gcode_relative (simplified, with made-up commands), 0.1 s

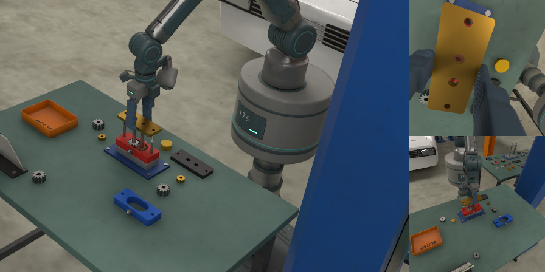R 573 -60 150, -10 -2 -99, -97 -20 10, 56. Base. Camera 1520 1192 1170, -57 -60 -56, -77 63 12

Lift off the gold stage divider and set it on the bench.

G91 G1 X-1.3 Y7.1 Z9.7 A0.0 B0.0 C0.0 S45.7
